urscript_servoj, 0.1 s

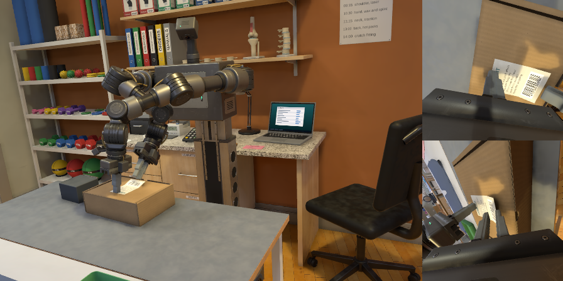R joints 99 -13 -124 103 -76 -38 125, 549 -4 114, 70 -4 -71, -71 5 -70, 14. L joints 93 -15 -129 36 -57 33 58, 662 -12 98, 7 -11 -99, -99 7 -7, 0. Torso joints 743. Base. Camera 1538 858 546, -86 -46 -24, -45 89 -7
servoj([1.7340, -0.2221, -2.1626, 1.7934, -1.3345, -0.6553, 2.1818]) # right
rq_move(223) # right
servoj([1.6272, -0.2694, -2.2580, 0.6342, -1.0005, 0.5834, 1.0169]) # left
rq_move(255) # left
set_torso([0.743])
set_base([0.000, 0.000, 0.0000])

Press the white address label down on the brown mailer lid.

servoj([1.7656, -0.0317, -2.1110, 1.9527, -1.2131, -0.6490, 2.0533]) # right
servoj([1.6119, -0.2867, -2.2833, 0.5994, -0.9921, 0.6068, 1.0130]) # left
set_base([0.000, 0.000, 0.0002])
